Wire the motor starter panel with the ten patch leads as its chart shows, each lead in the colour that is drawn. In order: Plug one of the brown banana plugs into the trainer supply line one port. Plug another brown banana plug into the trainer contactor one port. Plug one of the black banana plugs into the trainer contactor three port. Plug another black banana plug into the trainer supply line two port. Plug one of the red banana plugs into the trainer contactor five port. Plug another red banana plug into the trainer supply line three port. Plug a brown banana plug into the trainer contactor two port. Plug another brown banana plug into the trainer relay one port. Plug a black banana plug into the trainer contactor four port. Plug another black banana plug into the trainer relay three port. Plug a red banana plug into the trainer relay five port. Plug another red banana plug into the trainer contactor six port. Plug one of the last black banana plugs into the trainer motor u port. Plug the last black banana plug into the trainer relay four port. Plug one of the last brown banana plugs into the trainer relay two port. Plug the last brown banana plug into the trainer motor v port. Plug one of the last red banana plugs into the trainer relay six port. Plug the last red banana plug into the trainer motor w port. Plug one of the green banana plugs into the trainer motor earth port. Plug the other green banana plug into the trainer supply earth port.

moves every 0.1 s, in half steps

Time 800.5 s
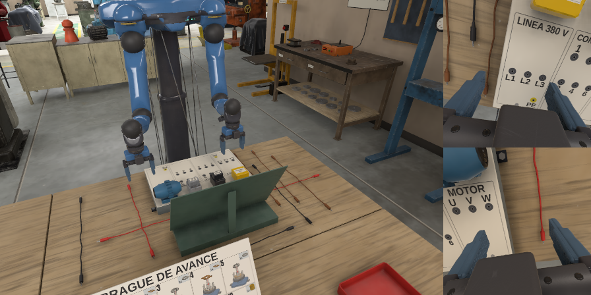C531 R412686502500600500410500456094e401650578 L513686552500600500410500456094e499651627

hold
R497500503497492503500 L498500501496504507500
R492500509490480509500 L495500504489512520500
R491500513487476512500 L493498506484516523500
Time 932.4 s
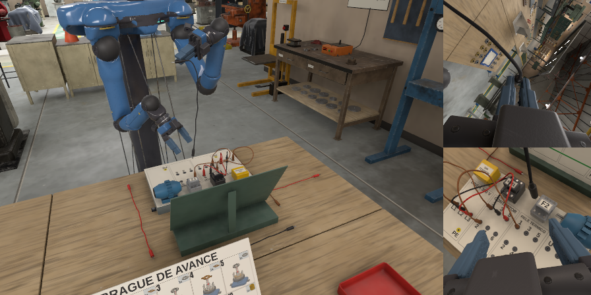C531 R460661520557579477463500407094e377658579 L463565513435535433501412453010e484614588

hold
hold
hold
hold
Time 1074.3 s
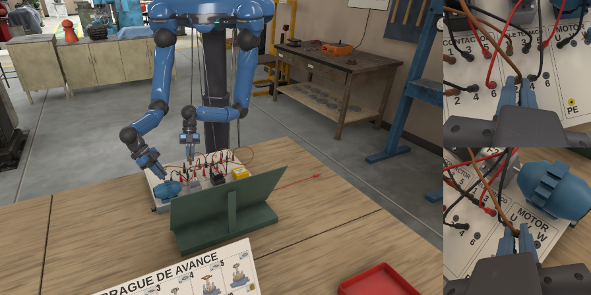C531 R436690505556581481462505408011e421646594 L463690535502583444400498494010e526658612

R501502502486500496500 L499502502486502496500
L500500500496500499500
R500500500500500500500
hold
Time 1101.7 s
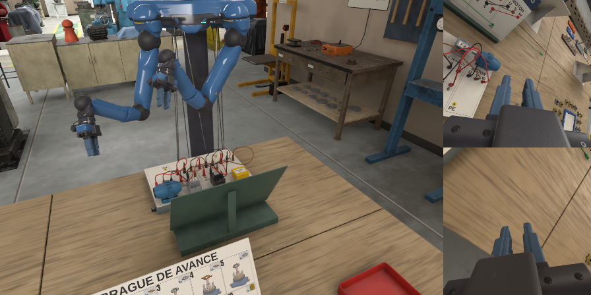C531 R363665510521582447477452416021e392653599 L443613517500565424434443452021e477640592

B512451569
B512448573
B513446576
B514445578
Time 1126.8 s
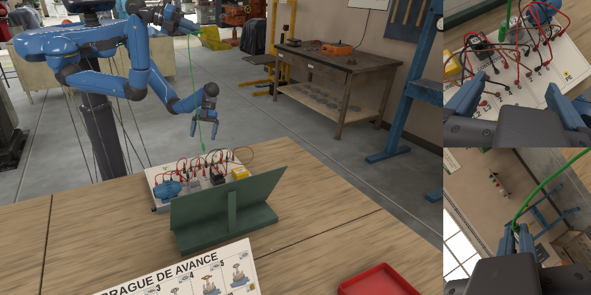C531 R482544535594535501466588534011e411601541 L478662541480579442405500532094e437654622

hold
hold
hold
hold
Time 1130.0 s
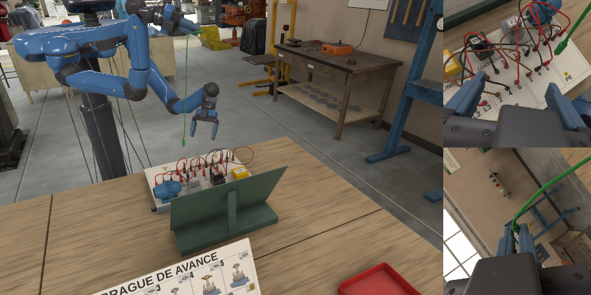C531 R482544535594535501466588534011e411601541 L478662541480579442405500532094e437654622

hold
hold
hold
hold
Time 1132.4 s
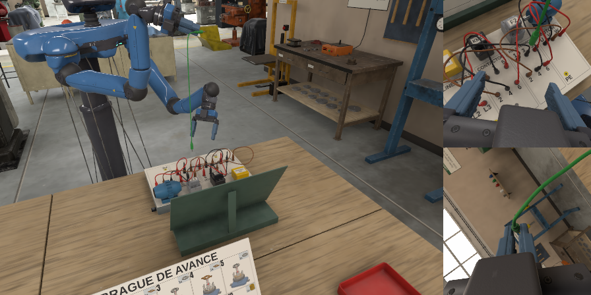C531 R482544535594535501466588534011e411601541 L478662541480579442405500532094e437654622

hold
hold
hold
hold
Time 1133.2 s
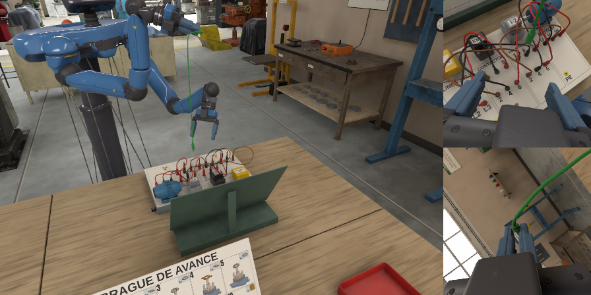C531 R482544535594535501466588534011e411601541 L478662541480579442405500532094e437654622

hold
hold
hold
hold
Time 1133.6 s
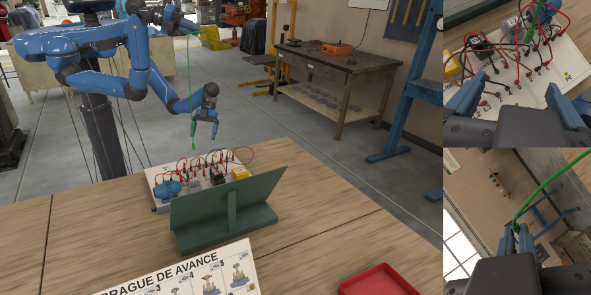C531 R482544535594535501466588534011e411601541 L478662541480579442405500532094e437654622

hold
hold
hold
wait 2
L492498488500500500460
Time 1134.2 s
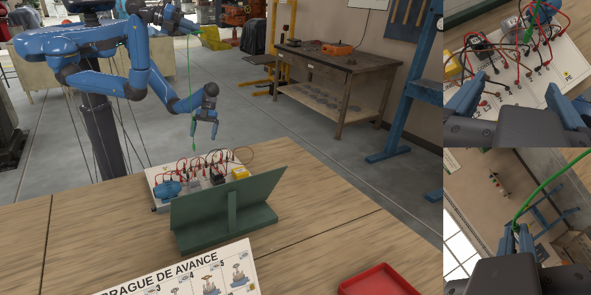C531 R482544535594535501466588534011e411601541 L478662541480579442405500532094e437654622

L485498471501500498460
L476496453501500498460
L473496441501500498465
L473498441
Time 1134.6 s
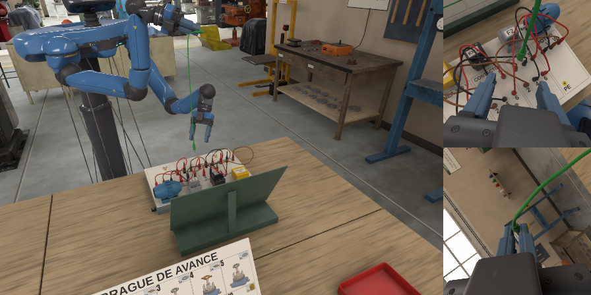C531 R482544535594535501466588534011e411601541 L473662532481580443406501533057e435651616

L479498450499500498500
L486498465
L491498478
L497498488
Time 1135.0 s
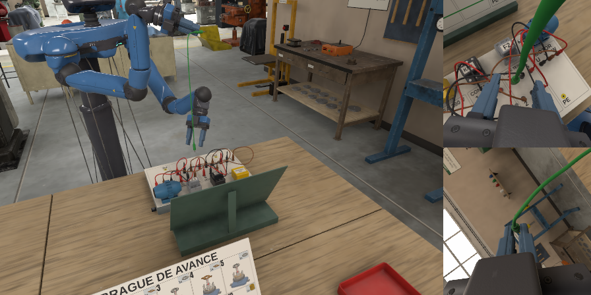C531 R482544534594535501466588534011e411601541 L469662523481580443406501533050e433648611

hold
hold
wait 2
L499500502
hold
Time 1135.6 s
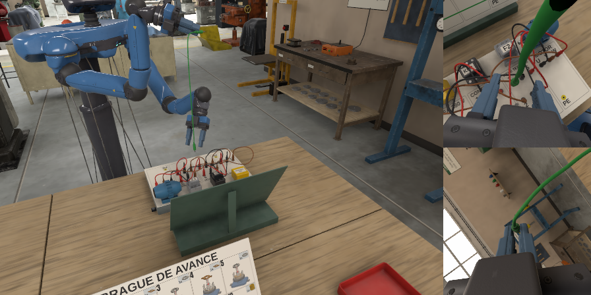C531 R482544534594535501466588534011e411601541 L469662523481580442406502533050e433648611

hold
hold
L499498496504498499460
L500498492508498498460
L498498494505500496460
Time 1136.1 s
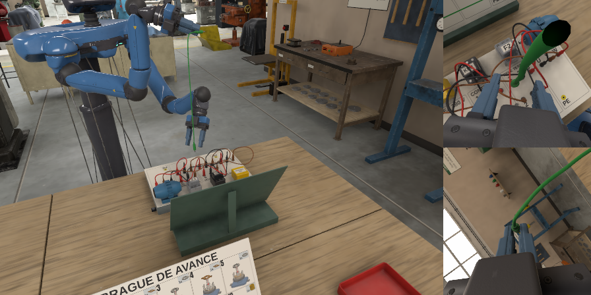C531 R482544535594535501466588534011e411601541 L469662522482581445405501532050e433647610

hold
hold
L500498500500500500464
hold
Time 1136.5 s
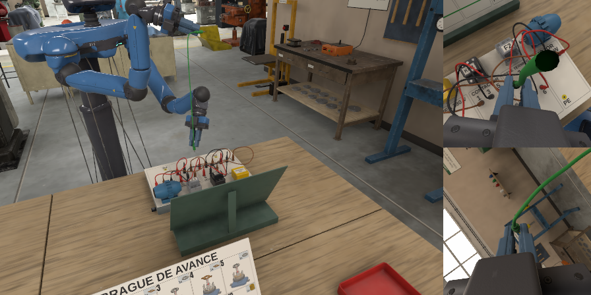C531 R482544535594535501466588534011e411601541 L469662522483582445405502532012e433647610

R498504499498500501500
R493536483487498504500
R487572468476496509500
R480598460467496514500
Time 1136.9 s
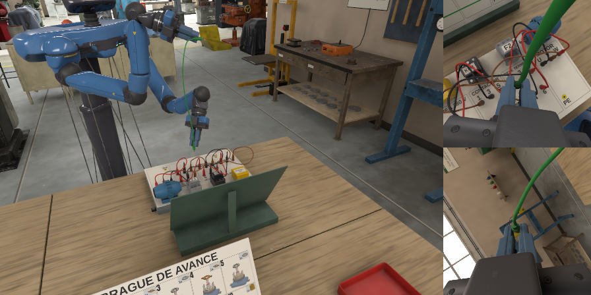C531 R480552531592538498463590524011e410608539 L469661522483582445405502532011e433647609

R473612458461494516500
R467616459461492517500
R462616461462490519500
R455616467461488522500
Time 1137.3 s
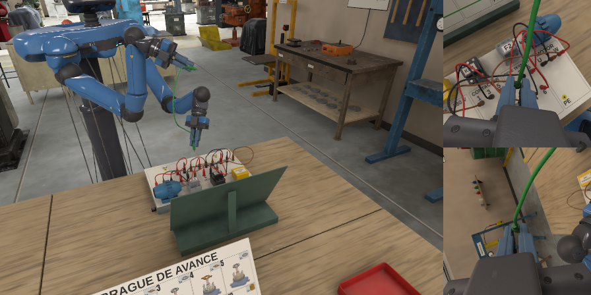C531 R473578522587548491451587495011e403627537 L469661521483582445405502532011e433647609

R450616471461486522500
R447614474461484522500
R443614477461482524500 L503500503501500502500
R441614482464482525500 L525504516506500505500
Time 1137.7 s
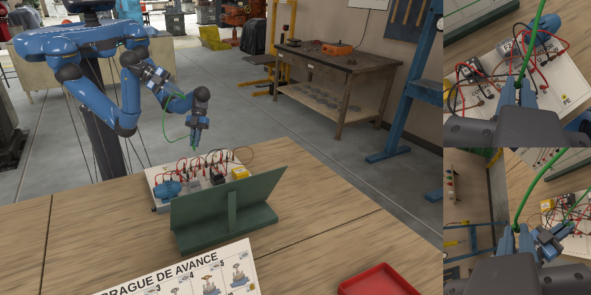C531 R461604516580559484440571463011e392645538 L470662522483582446405501532011e433646610

R440612486464480525500 L553506531510498507500
R457582494472482519500 L572510548515498510500
R483536499 L575512557518500511500
L549506540512500507500
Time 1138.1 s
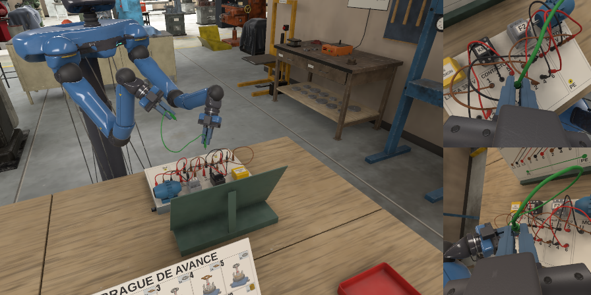C531 R452622514574565481438555444011e382657541 L484664531477586455405491531011e443638611

R501498502501500502500
hold
hold
hold
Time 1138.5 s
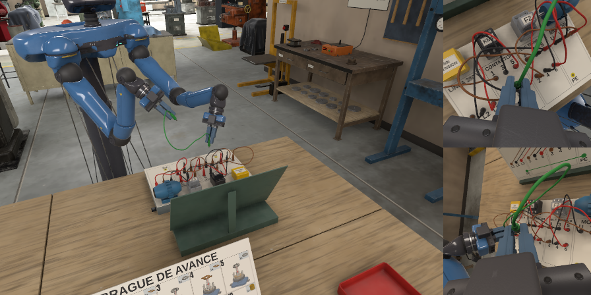C531 R452622514573566481437554444011e383657541 L486664533476587456405490531011e444636611

hold
R502500501
hold
R489506499489496499500
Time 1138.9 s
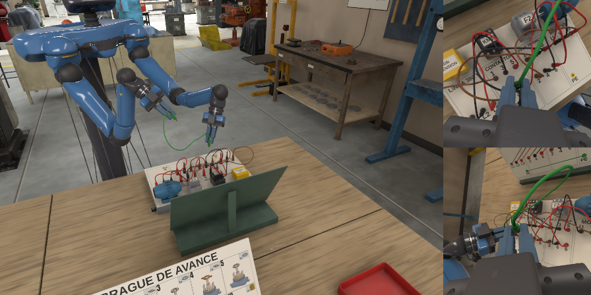C531 R453622514573565481437554444011e383657541 L486664533476587456405490531011e444636611

R471516494475488499500
R456534492464482504500
R448554494456476513500
R451578504456470521500
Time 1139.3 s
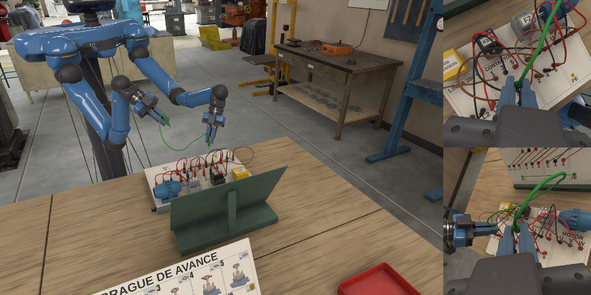C531 R444629513574563475445534424011e374666545 L486664533476587456405490531011e444636611

R458600514465470529500
R467612528478472531500 L516504518504498505500
R475614543490476530500 L542512546510498512500
R477612557503484526500 L548532578517500516500
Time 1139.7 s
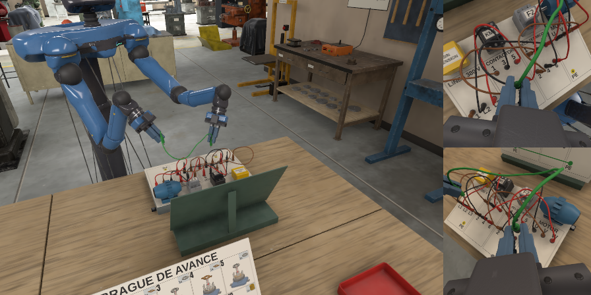C531 R436653518564573477459508409011e360676556 L490665537473587459406485530011e447633612

R476606567512490521500 L529562602526500519500
R472602569518492520500 L507582596
R472606560525496520500 L491584569494500500500
R478598546514500511500 L485572542472500489500
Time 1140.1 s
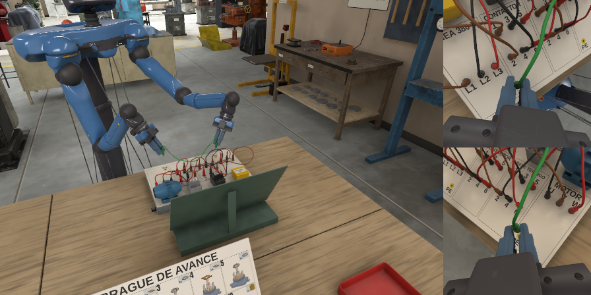C531 R431678533552585492462514408011e347681565 L493682557466588466407475528011e448642622

R487580529491502498500 L486552525460500484500
R492554515476502490500 L489532518460500483500
R492526509471498487500 L491516513464500483500
R493508504476498490500 L492506509474500489500
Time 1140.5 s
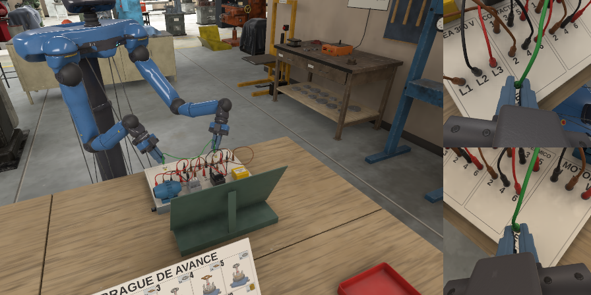C531 R428690537556581480463503407011e332684574 L491690561477578442406496532011e437661635

L497502503488498495500
hold
L501500498500500500500
hold
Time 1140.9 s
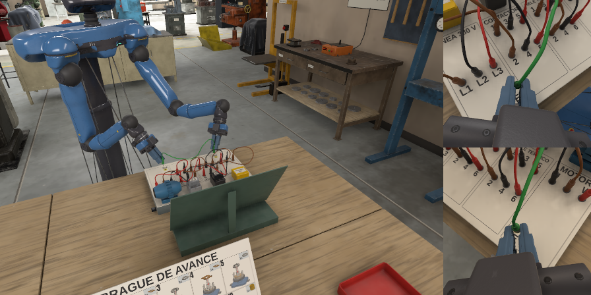C531 R428691537557579477463500407011e329684575 L490690561479575438405500532011e435664637

hold
hold
R505502503 L507502508510500497500
R511508503499500498500 L515508515517500495500
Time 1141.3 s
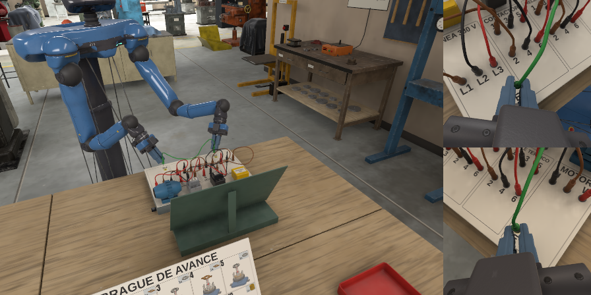C531 R428691537557578477463500407011e329684575 L491691562480577440405500532011e436663637

R509512502 L511510509513500496500
R502514501 L503512503
R498516501 L498512501
R498518501 L498512501
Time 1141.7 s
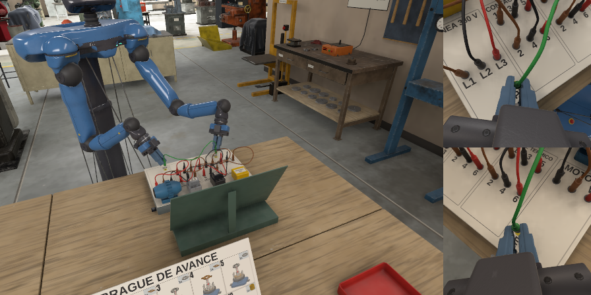C531 R430694538558578477463500407011e328684575 L492693563481581444405499532011e436662636

R498516501 L498512501
R500512500 L500512500
R500510500 L500512500
R500508500 L500510500
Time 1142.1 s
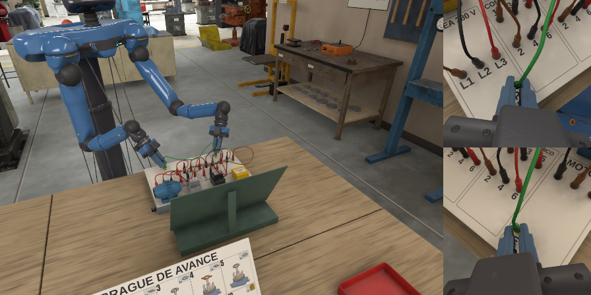C531 R430697538558578477463500407011e327684576 L492696563481580444405500532011e436663636

R500506500
hold
hold
R500514500 L499512502
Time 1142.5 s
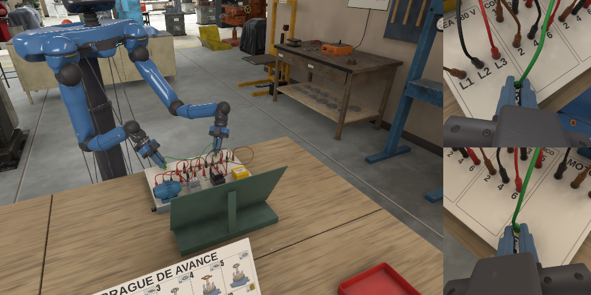C531 R430698538559578476463500407011e326684576 L492696563481580444405500532011e436663636

R500522500 L499522502
R500524500 L499526502
R500526500 L501524502
R500526500 L501524502
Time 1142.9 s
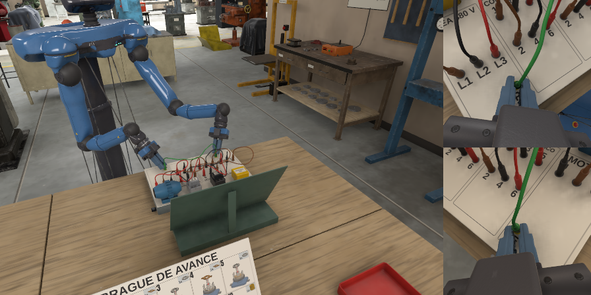C531 R429700538560576476463500407011e325684576 L492698563482580443405501532011e436663637

hold
R500510500 L501510502
R500506500 L501506502
R500504500 L501504502
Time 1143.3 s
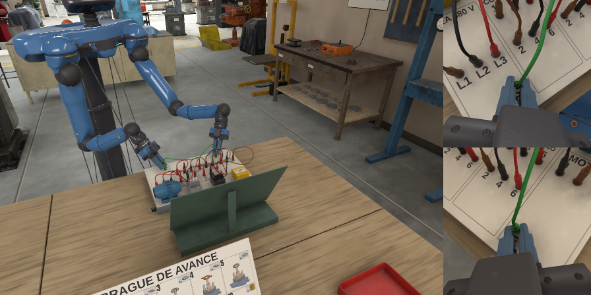C531 R429700538559577476463500407011e325684576 L492698563481580443405500532011e436663637

hold
hold
R500500500500500500500 L500500500500500500500
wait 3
R500500500500500500540 L500500500500500500540
R500500500500500500540 L500500500500500500540
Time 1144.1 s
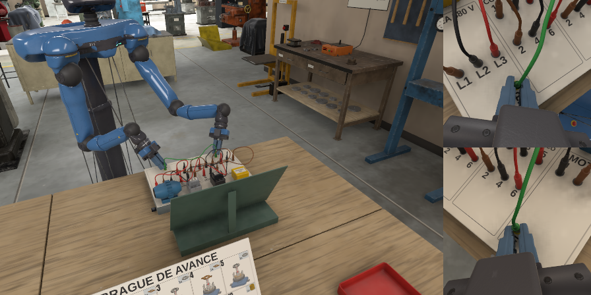C531 R429700538559577476463500407011e325684576 L492698563481580444405500532011e436663637

R500500500500500500540 L500500500500500500540
R500500500500500500540 L500500500500500500540
R500500500500500500539 L500500500500500500534
hold
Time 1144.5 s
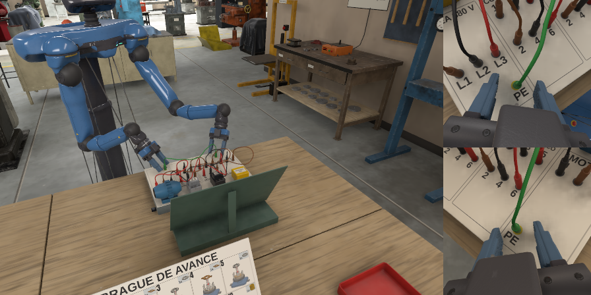C531 R430700538559577476463500407057e325684576 L492699563481580444405500532060e436663636

hold
hold
R497490503501500502500 L502488506
R487468506 L506464515
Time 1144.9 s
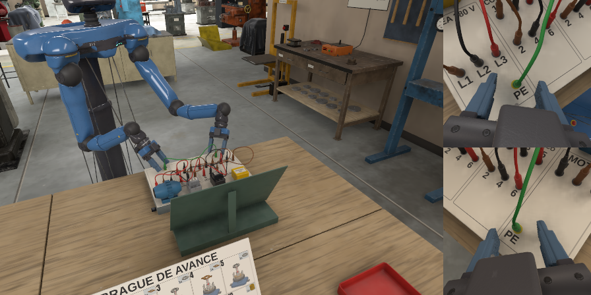C531 R429698538558578477463500407060e325684576 L493697564481580444405500532060e436663637

R481444507499500498500 L512436521499500496500
R481422506498500494500 L516412520495500489500
R486410502497500490500 L517396516491500482500
R493412496496502487500 L518390511489500478500
